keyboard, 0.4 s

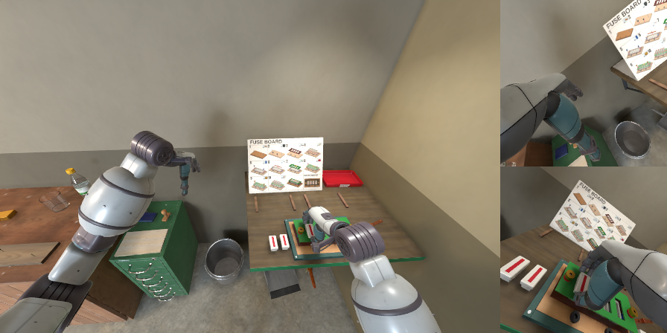R 243 604 378, -1 98 20, -7 -20 98, 49, tips 22 24 153, 33 93 155, 8 93 155. L -251 473 531, 0 100 0, -8 0 -100, 119, tips 21 13 152, 30 -130 154, 6 -130 154. Base. Camera 683, 0 61 80, 100 0 0

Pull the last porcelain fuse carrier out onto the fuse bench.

R> r9 s1 i2 x14
